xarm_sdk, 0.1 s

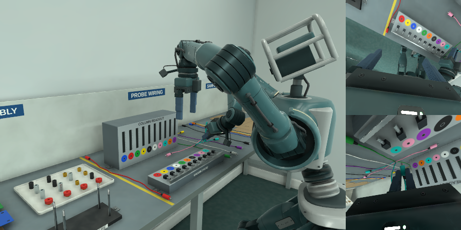R 377 -81 106, 68 -38 -62, 54 84 7, 12. L 362 206 278, 0 0 -100, 0 -100 0, 110. Base. Camera 56 948 450, 42 -88 -22, -90 -44 1
right.set_servo_cartesian([376.7, -81.4, 105.6, 173.4, 51.3, 142.4])
right.set_gripper_position(95)
left.set_servo_cartesian([362.1, 205.6, 278.4, -180.0, 0.0, 0.0])
left.set_gripper_position(850)
base.move(0.0, 0.0, 0.0)

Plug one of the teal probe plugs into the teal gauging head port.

right.set_servo_cartesian([367.8, -83.2, 89.8, 179.5, 54.1, 147.9])
right.set_gripper_position(0)
left.set_servo_cartesian([362.4, 205.5, 278.3, -180.0, 0.0, 0.0])
